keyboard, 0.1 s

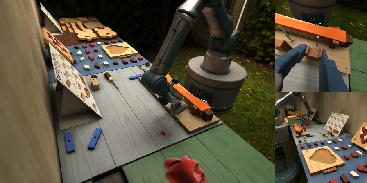R 215 522 639, 58 73 35, 46 6 -89, 43. Base. Camera 597, 2 58 82, 100 -3 0

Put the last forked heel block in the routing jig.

> x10
